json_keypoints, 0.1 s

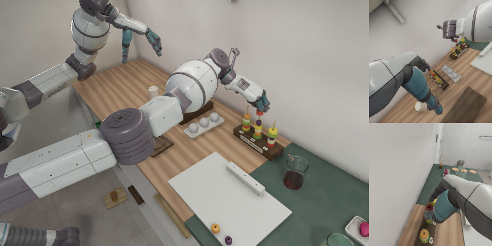R 1069 -8 198, 46 12 -88, 25 -97 0, 17, tips 22 32 153, 23 85 155, 9 53 91. L 689 274 398, 0 0 -100, -100 0 0, 119, tips 22 14 152, 30 -130 154, 6 -130 154. Base. Camera 584 -700 756, 19 78 -60, 94 -32 -11
{"right": {"points": [1013.8, -21.8, 303.6, 1064.0, 9.9, 197.7, 1073.3, -25.8, 197.8], "thumb": [21.6, 31.6, 153.0], "index": [22.8, 84.6, 155.1], "middle": [8.8, 53.2, 91.0]}, "left": {"points": [689.0, 273.7, 518.1, 619.5, 273.7, 398.1, 758.5, 273.8, 398.1], "thumb": [21.5, 13.7, 151.9], "index": [29.9, -129.6, 153.6], "middle": [5.8, -130.1, 154.5]}, "base": [0.0, 0.0, 0.000]}

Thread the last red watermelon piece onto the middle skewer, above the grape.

{"right": {"points": [1015.7, -24.1, 304.1, 1067.1, 3.0, 198.3, 1074.0, -23.5, 198.3], "thumb": [21.6, 39.3, 153.0], "index": [23.9, 74.8, 155.1], "middle": [8.7, 54.2, 91.9]}, "base": [0.1, 0.0, 0.000]}
